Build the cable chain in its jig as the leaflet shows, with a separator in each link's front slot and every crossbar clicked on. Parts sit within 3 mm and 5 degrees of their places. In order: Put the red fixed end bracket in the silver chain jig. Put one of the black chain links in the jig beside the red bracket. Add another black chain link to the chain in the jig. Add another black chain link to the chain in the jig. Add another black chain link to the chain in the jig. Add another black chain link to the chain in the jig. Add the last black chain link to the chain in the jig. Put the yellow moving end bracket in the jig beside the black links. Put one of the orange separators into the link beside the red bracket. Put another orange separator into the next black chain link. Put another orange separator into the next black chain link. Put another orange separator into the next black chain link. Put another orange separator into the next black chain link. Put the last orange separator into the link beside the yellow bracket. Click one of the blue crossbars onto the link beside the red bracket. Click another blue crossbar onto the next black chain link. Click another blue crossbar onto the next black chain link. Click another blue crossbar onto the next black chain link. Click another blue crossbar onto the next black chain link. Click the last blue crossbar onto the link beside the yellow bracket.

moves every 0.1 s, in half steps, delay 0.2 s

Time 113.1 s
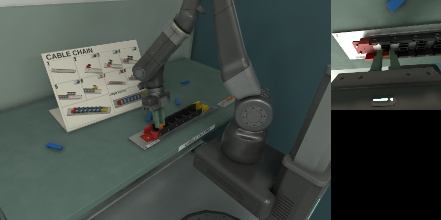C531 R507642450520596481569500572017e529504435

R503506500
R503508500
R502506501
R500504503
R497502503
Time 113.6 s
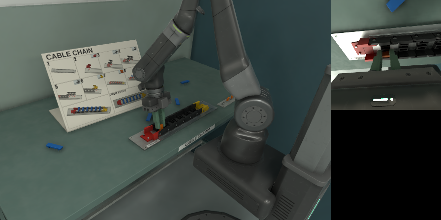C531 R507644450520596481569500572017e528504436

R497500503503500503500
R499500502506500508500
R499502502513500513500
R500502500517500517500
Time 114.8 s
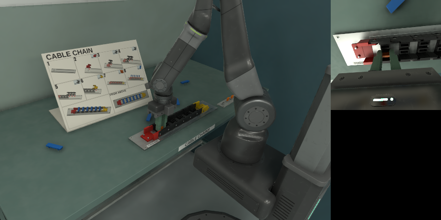C531 R507646450500600500569500572017e533501429

hold
R502500501
hold
hold
hold
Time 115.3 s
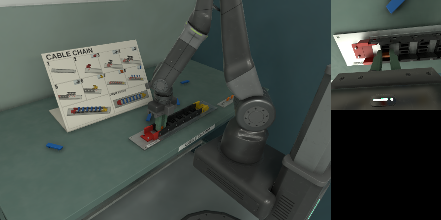C531 R507646450500600500569500572017e534501429

R501500498500500500513
hold
hold
R502500501
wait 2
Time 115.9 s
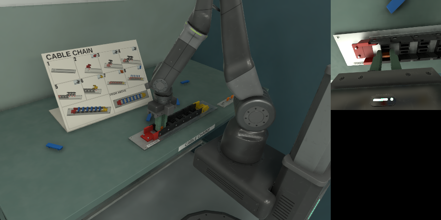C531 R507646450500600500569500572030e533501429

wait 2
R503490500
R503480500
R506464502
R509450508
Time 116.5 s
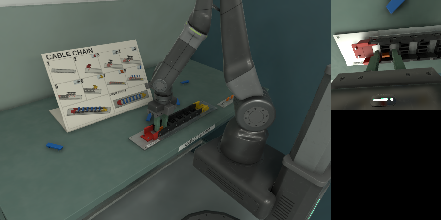C531 R507644450500600500569500572030e536500429

R526444522
R544450537
R565464557
R579480571
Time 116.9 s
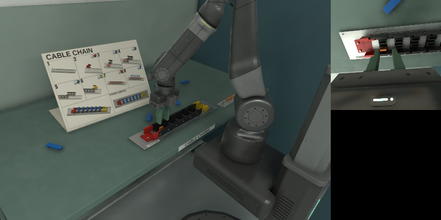C531 R511634453500600500569500572030e551494428

R591490581
R597498584
R597500587
R597500587
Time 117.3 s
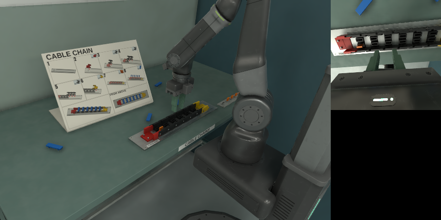C531 R528630468499600500569501572030e561492433

R597500587501498498500
R597502587
R599502588
R599502588
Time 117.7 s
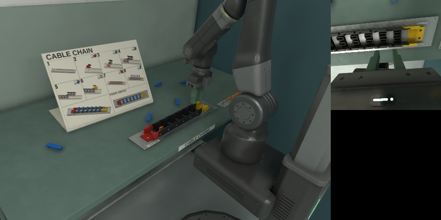C531 R548630487499600499569501573030e565493442

R597506587
R596510588
R593518586
R588526579
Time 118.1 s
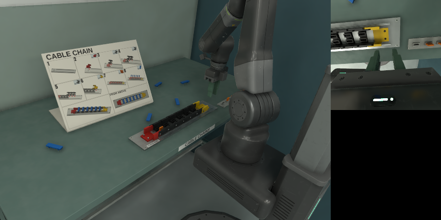C531 R568631505499600499569501573030e570496456

R574528564
R559524552
R539516535
R523510519
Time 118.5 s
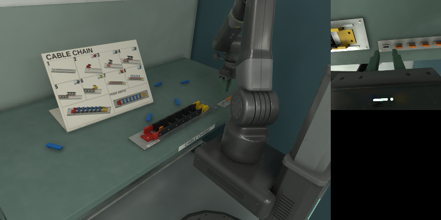C531 R585636521499600499569501572030e575502470

R509504508
hold
hold
hold
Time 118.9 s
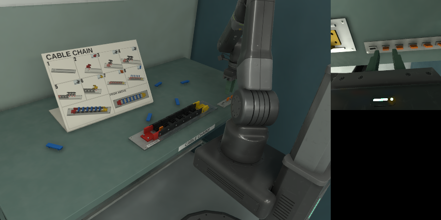C531 R590638525500600500569500573030e577503473

hold
hold
R497500497
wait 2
R500498497
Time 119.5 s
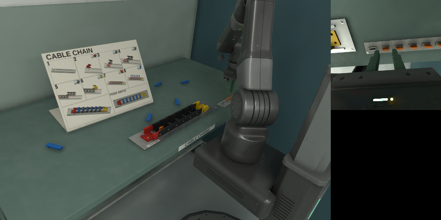C531 R590638525500600500569500573030e576503473

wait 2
R500504497
R500510497
R500518497
R500524497
R500526497
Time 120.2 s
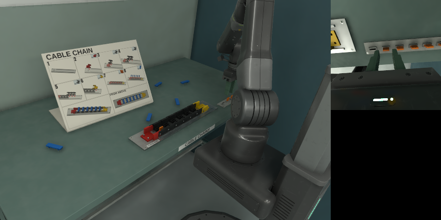C531 R590640525500600500569500573030e576504475

R500528497
R498522499
R500514497
R500506497
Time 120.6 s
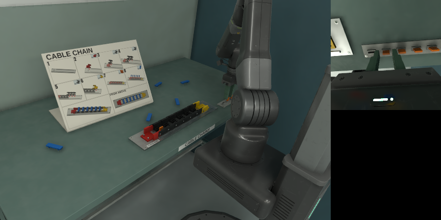C531 R590645525500600500569500573030e576507480

hold
hold
R498498499500500500470
hold
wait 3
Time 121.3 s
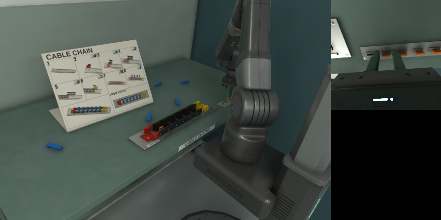C531 R590647525500600500569500573030e576508481

R500498497
hold
hold
R500490497
R500478497
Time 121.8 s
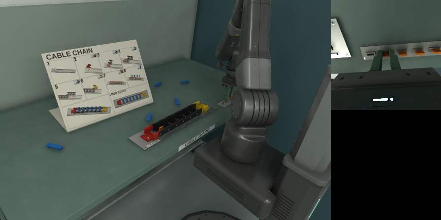C531 R590647525500600500569500573017e576508481

R497460495
R492448491
R477442478498500499500
R460446464497500497500
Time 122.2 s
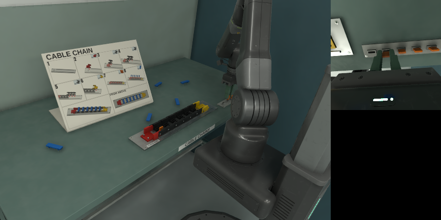C531 R589641524500600500569500573017e576504474

R438458446497500495500
R423472433495500493500
R414486425492500494500
R409494421492500494500
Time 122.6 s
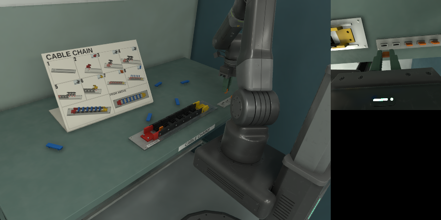C531 R579631515503600498569499573017e571498460

R409498419492500494500
R409500419491500495500
R409500419491500495500
R408500420491500495500
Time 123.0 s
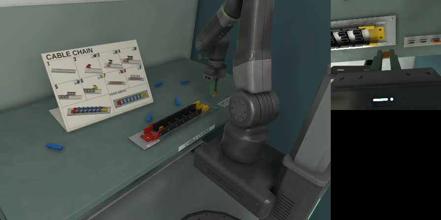C531 R560629499509599493569499573017e563495450

R408500420493500496500
R408500420493502496500
R409500419492502494500
R409500421492500494500
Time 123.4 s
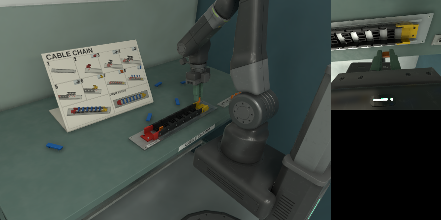C531 R541629482513598488569499573017e556495442

R415504427491500495500
R426512436493502496500
R440522450494502498500
R456530463496500499500
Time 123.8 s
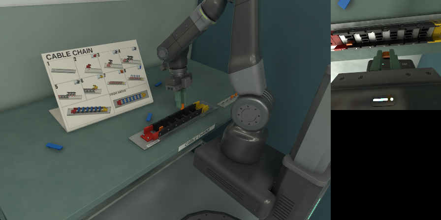C531 R523630465519597484569499572017e547497438

R472536477496500499500
R488538490
R497534497
R501526498
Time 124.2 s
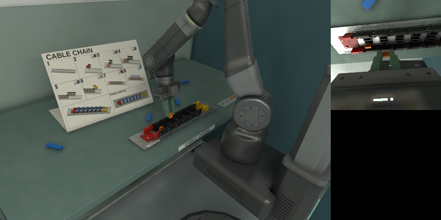C531 R515637458521596481569499572017e536501439

R501518498
R501510498
R502504501
hold
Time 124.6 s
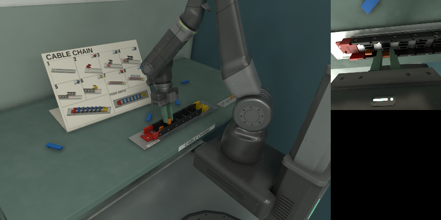C531 R514642458520596481569500572017e532503440

hold
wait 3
R504500501
hold
hold
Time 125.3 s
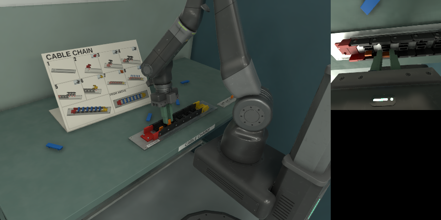C531 R515642458520596481569500572017e532503441

hold
hold
R501504498
R501506498
R502508501
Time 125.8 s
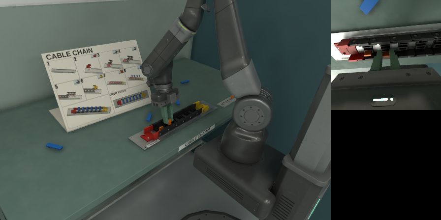C531 R515643458520596481569500572017e532503441

R502506501
R499502502
R497500503502500501500
R497500503503500505500
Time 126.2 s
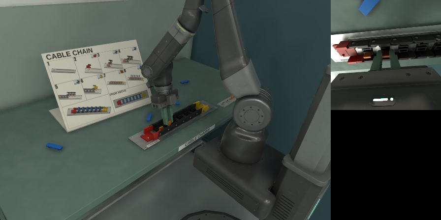C531 R515644459520596481569500572017e531504441

R500500500509500511500
R500502500516500516500
R501502498519500518500
R504504498517500517500
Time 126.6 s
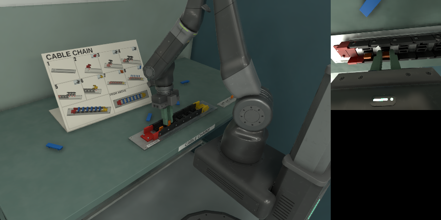C531 R515644459514598487569500572017e533502439

R504506498516500516500
R504506498514500514500
R503502497509500511500
hold
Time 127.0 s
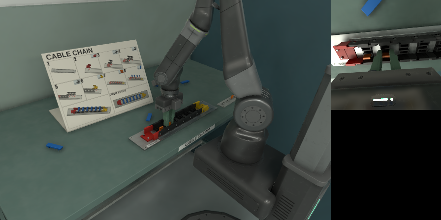C531 R515645458502600499569500572017e536500435

hold
hold
R502500501498500499513
hold
R503502500500500500500
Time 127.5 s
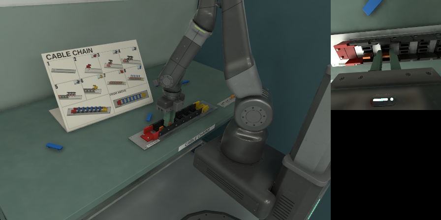C531 R515645458500600500569500572017e536500435

hold
hold
R500498500
hold
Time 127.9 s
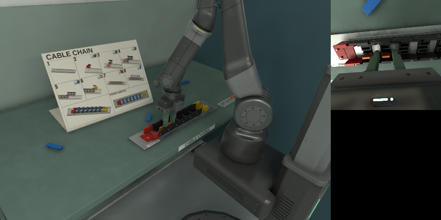C531 R515646458500600500569500572030e536500435

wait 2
R503490500
R503478500
R505462504
R509450508
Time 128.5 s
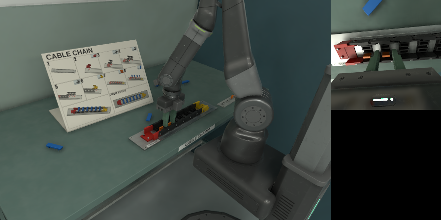C531 R515644458500600500569500572030e539499434

R525446521
R543450536
R563464555
R580480570
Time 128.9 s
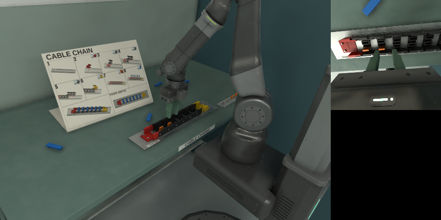C531 R520633462500600500569500572030e554494432

R589492580
R594498584
R596500585
R596500585
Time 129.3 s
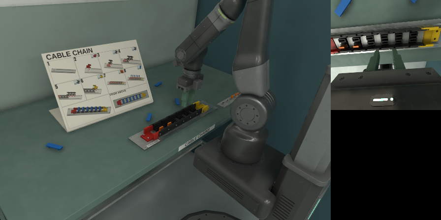C531 R538630479499600499569501572030e562493437

R596502585
R596502585
R597502584
R598500585
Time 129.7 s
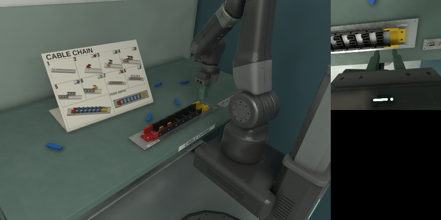C531 R558630497499600499569501572030e566494447

R597504587
R596512585
R591520581
R585526576
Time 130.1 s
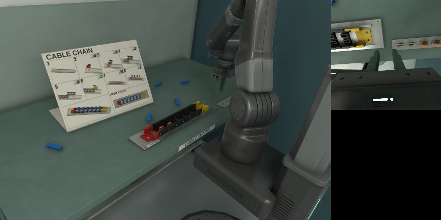C531 R578631515499600500569501572030e572498461

R572528563
R557524550
R537516534
R523510519
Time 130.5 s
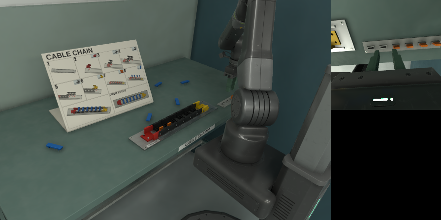C531 R594636529500600500569501572030e578504475

R510504506
hold
hold
R498500499
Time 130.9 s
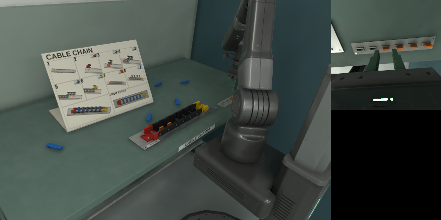C531 R597638532500600500569500572030e580506478

hold
hold
hold
R497498497
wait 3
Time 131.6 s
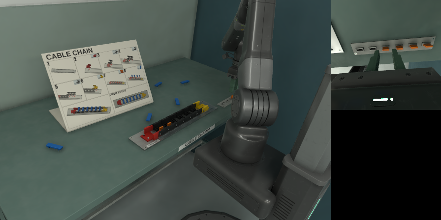C531 R596638532500600500569500572030e580506478

R500504497
R500510497
R500518497
R500524497500498500500
R500528497
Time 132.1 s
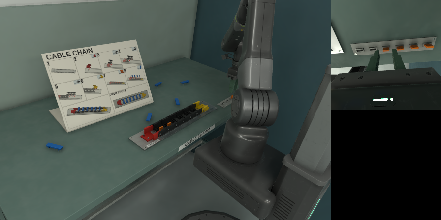C531 R596639532500600500569500572030e580507479

R500528497
R500522497
R500514497
hold
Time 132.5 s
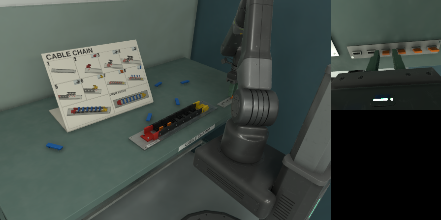C531 R597645532500600500569500573030e580510484

hold
R498498499500500500470
hold
hold
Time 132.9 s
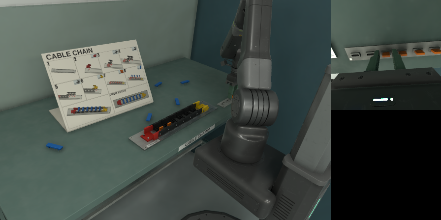C531 R596647532500600500569500573030e580510484

hold
hold
hold
hold
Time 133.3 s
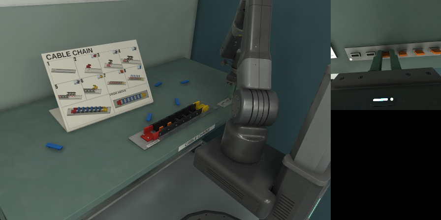C531 R596647532500600500569500573017e580510485

hold
R500490497
R500478497
R497460495
R492446491
R477442478498500499500
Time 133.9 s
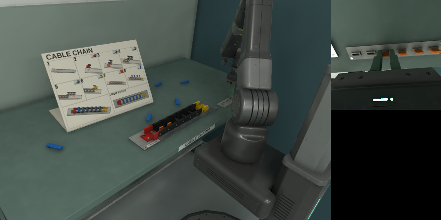C531 R596642532500600500569500573017e580508481

R460446464497500497500
R440458447495500496500
R426472436494500495500
R415486427492500494500
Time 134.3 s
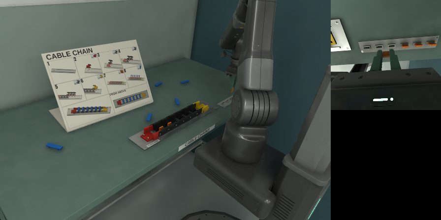C531 R590632526502600499569500573017e575501468

R411494423492500494500
R411498420492500494500
R411500420494500495500
R411500420494500495500
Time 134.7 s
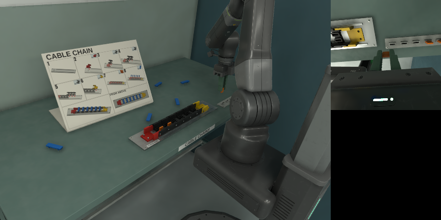C531 R572630511507600494569500573017e567497457

R409500421492500494500
R409500421491502495500
R409500421491502495500
R409500421491500495500
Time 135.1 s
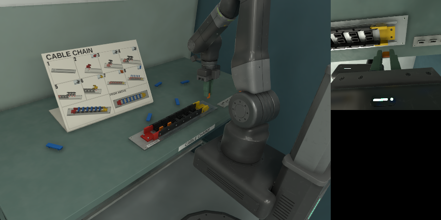C531 R554630494513599490569499573017e560496449

R409500421491500495500
R417504428493500496500
R428510437493500496500
R443520450494502498500
